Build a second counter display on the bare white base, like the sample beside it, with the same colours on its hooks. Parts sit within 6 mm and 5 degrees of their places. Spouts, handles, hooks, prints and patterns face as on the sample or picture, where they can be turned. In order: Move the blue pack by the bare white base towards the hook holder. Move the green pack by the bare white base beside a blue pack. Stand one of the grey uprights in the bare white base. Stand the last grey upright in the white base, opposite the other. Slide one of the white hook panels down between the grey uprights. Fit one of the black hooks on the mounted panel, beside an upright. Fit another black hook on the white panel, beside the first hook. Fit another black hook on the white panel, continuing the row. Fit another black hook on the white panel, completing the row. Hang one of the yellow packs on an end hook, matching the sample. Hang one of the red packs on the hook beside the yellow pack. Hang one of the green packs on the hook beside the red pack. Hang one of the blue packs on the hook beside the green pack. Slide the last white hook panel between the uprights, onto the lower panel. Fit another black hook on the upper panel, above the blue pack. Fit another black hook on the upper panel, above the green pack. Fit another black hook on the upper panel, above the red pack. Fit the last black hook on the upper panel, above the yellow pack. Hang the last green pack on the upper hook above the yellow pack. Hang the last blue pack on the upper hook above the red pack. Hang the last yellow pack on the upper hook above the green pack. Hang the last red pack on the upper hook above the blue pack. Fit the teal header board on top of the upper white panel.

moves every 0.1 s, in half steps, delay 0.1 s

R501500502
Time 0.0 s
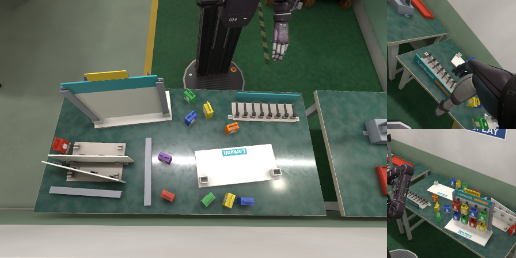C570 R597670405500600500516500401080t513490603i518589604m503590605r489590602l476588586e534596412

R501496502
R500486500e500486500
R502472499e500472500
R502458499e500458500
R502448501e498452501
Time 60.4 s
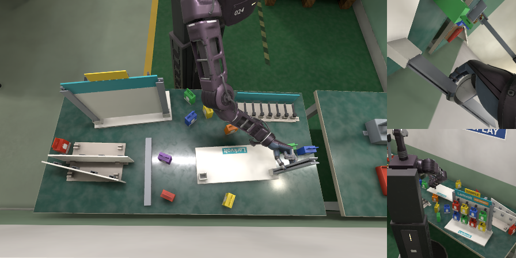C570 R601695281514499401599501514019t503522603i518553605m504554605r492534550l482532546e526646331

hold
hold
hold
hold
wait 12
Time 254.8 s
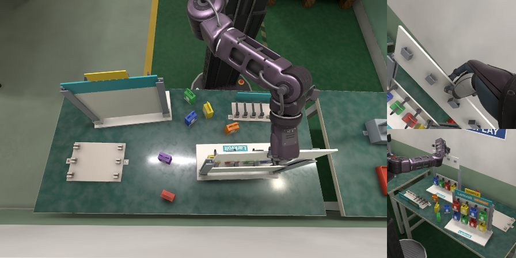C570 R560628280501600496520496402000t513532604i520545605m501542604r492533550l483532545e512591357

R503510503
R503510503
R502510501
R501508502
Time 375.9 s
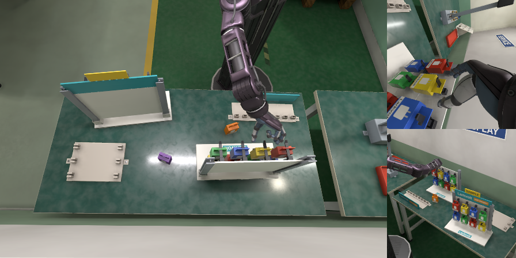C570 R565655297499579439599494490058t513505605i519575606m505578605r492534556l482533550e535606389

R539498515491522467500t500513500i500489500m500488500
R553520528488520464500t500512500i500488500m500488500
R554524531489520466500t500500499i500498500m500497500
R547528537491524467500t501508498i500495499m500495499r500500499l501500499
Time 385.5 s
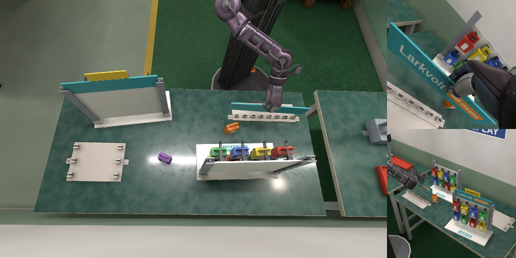C570 R585681339501600499498499400000t513533605i519546605m505545606r492533550l483532545e535622406

R471444437498498501500e485446456
R471442437
R471442437
R471442437
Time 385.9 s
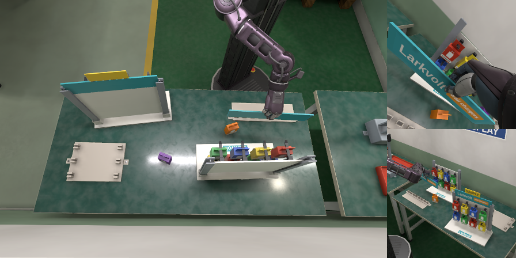C570 R579670326501600498498498400000t513533605i519546605m505545606r492533550l483532545e532612398

R471442437
R471442437
R471440435
R471442437498500501500
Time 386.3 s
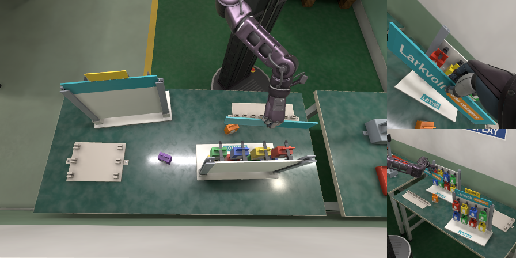C570 R573659313501600498499498400000t513533605i519546605m505545606r492533550l483532545e532603391

R471444437
R471444437
R471444435
R470444433
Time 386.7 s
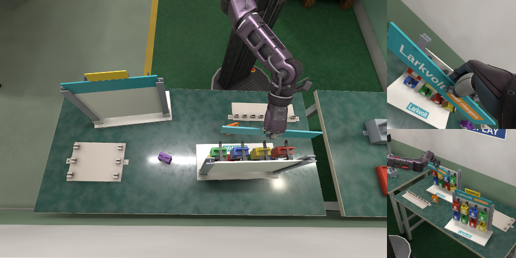C570 R567648300501600498498498400000t513533605i519546605m505545606r492533550l483532545e535595384

R470446431498500501500
R472450431
R477456429
R486470438
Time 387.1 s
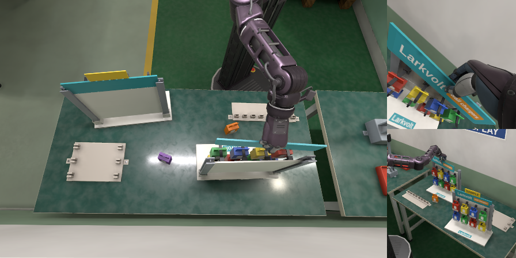C570 R561639287501600497498497400000t513533605i519546605m505545606r492533550l483532545e544599377

R493484450
R499494473
R502496491
hold
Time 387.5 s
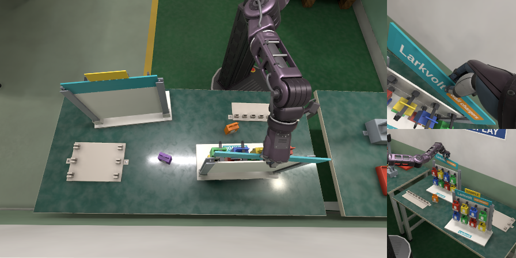C570 R560637279501600497499497400000t513533605i519546605m505545606r492533550l483532545e552600371

R501496504498500501500
hold
R501498504498498501500
R502500506497494503500
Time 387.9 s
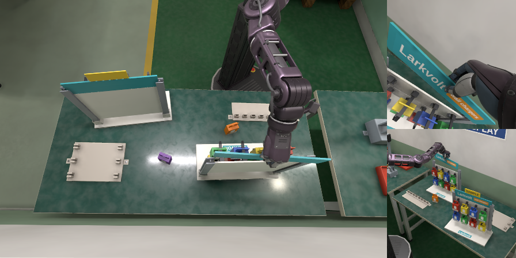C570 R560637279500600496499496400000t513533605i519546605m505545606r492533550l483532545e552600371

R502502508497492505500
R502500508495492505500
R502500508495492503500
R502500508495492503500
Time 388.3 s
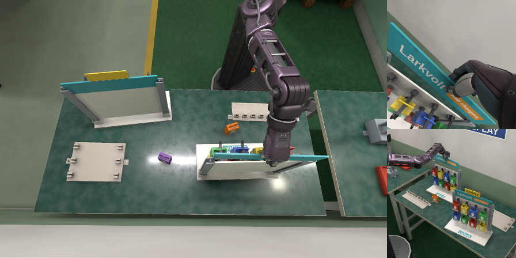C570 R560638280498600494505494400000t513533605i519546605m505545606r492533550l483532545e550600373

R502502506497492503500
R501506504
R501508504
R501510504
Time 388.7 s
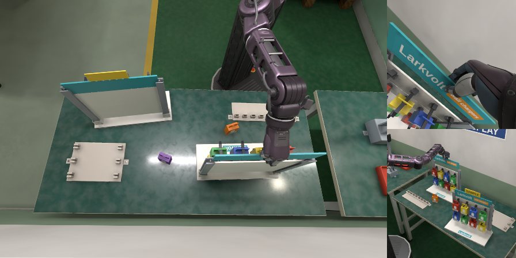C570 R559639281497600492508492401000t513533605i519546605m505545606r492533550l483532545e549601373

R501510504
R501512504
R503512503
R503510503
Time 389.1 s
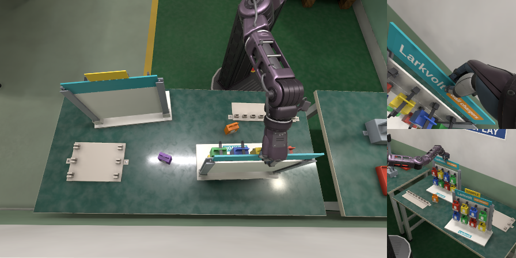C570 R559642281497600492508492401000t513533605i519546605m505545606r492533550l483532545e549602374

R501510504
R501508502
R501508502
R503508503
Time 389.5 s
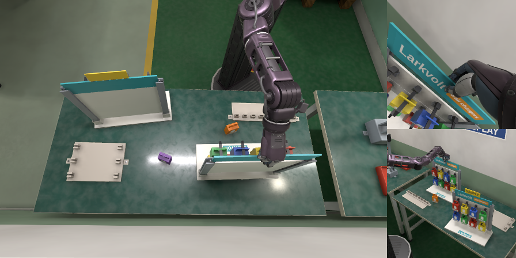C570 R559644281497600492508492401000t513533605i519546605m505545606r492533550l483532545e549603374

R503510503
R501510504
R501510504
R501510504
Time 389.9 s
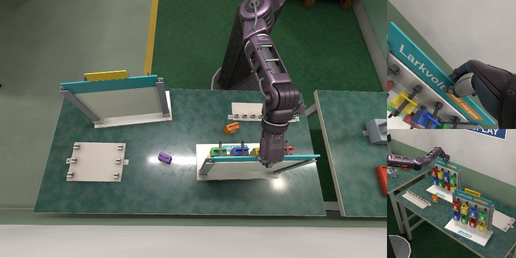C570 R559646281497600492508492401000t513533605i519546605m505545606r492533550l483532545e550604374

R503510503
R501512502
R501510502
R501508502
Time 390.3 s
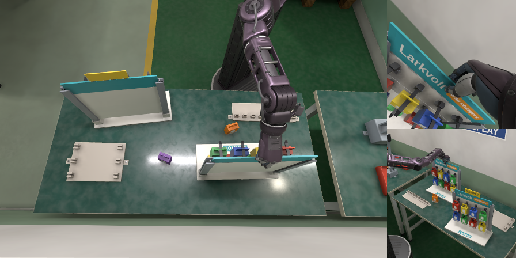C570 R559649281497600492508493401000t513533605i519546605m505545606r492533550l483532545e550605374

R503504503
hold
R501500504
hold
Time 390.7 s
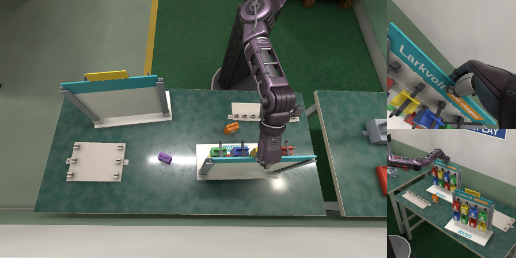C570 R559650281497600492508492401000t512533604i519546605m505545606r492533550l483532545e551605374

hold
Rt501508498i499497499m500496499l499500500
Rt500499500i500499500m500499500l500500501
Rt500498500i500502500m500502500l501500500
Rt500496500i500504500m500504500l501500500
Rt500490499i501511500m500513499r500500502l500500501
Rt500487499i500513500m500513499l500500503
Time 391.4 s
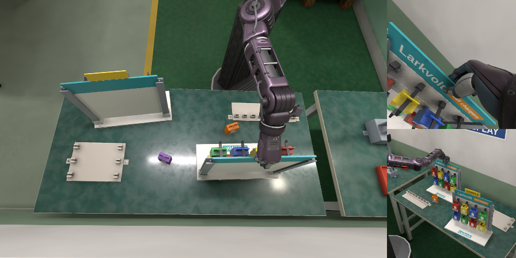C570 R559650281497600492508493401009t512528605i519551605m505550606r492533550l483532545e551605374

R503498503t500491500i500508500r500501504l500500502
Rm500504500
Rr499501503l500500501
Rr499500502
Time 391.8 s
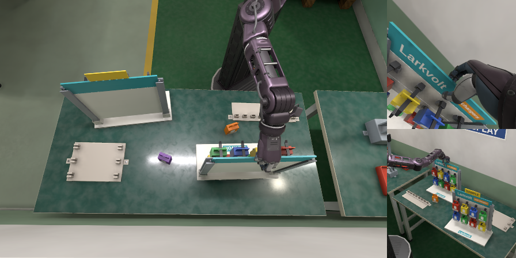C570 R559650281497600492508492401027t512519605i519559605m505560605r492534553l483532548e550605374

R501488504m500499500l500500501
R503468505l500500501
R502446514r500500501
R501432529
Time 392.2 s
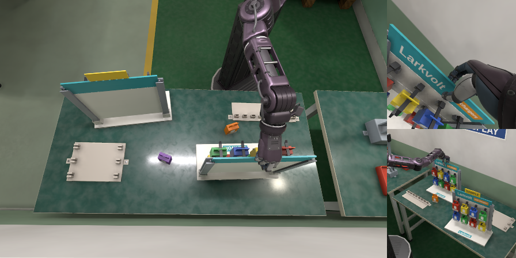C570 R560646281497600492508492401027t512519605i519559605m505559605r491534555l482532549e548603375

R499436544l500501501
R500450554e437426535
R500464556498498501500e440378530
R504468557
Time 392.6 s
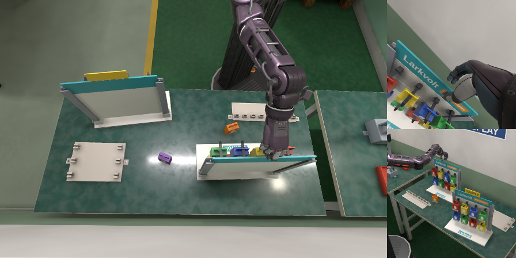C570 R559635289496600492508492401027t512519605i519559605m505559605r491534555l482533550e536588381

R506470563502498499500
R503468565
R498474556
R495482543
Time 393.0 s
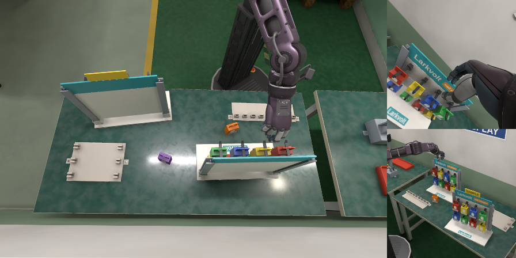C570 R560630300496600491509492401027t512519605i519559605m505559605r491534556l482533550e536558385

R497492521
hold
hold
hold
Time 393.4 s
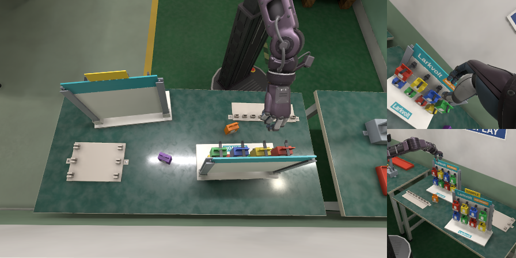C570 R559628304496600492509492401027t512519605i519559605m505559605r491534556l482533550e536555387

hold
R501498504
R503498505
hold
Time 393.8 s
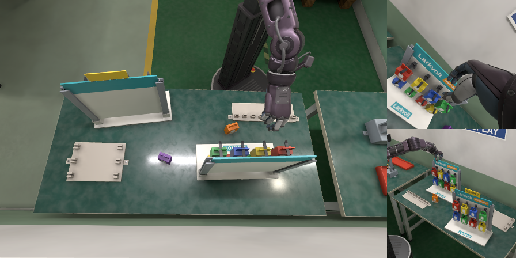C570 R559628304496600492509492401027t512519605i519559605m505559605r491534556l482533550e536555387

hold
hold
hold
hold
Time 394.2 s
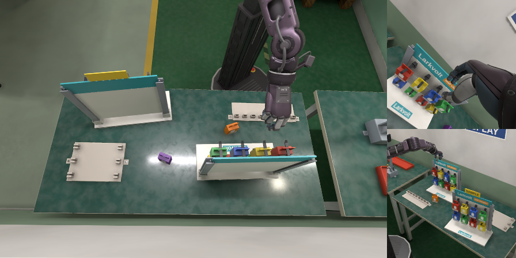C570 R559628304496600492509492401027t512519605i519559605m505559605r491534556l482533550e536555387

hold
hold
hold
hold
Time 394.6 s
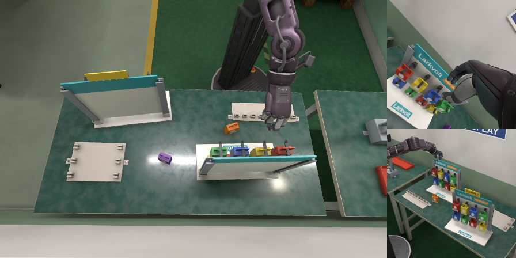C570 R559628304496600492509492401027t512519605i519559605m505559605r491534556l482533550e536555387

done
